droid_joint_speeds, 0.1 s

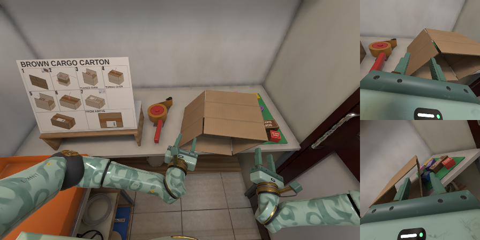R joints 53 43 -124 97 -10 -118 25, 441 -291 124, 99 -16 1, -13 -87 -47, 50. L joints 48 17 -105 91 -16 -92 -46, 476 9 142, 97 -18 -13, -19 -98 -8, 50. Torso joints 456. Base. Head 5 49. Camera 110 7 671, 66 6 -75, 9 -100 0

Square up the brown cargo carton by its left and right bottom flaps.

[-0.07, -0.12, 0.04, -0.26, -0.12, 0.03, 0.17, 0.55, -0.15, -0.37, -0.11, -0.69, -0.21, -0.24, -0.18, 0.54, 0.000, 0.000, 0.000, 0.00, 0.00, 0.00]
